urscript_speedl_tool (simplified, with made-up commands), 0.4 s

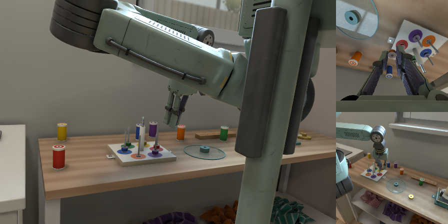R 32 170 793, -18 97 17, -68 0 -74, 18. Base. Camera 280, 2 18 98, 100 -9 0

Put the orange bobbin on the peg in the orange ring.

speedl(in_tool([-0.022, 0.220, -0.020, 0.00, 0.00, 0.00]), a=5)
rq_move(225)
set_base([0.000, 0.000, 0.000])
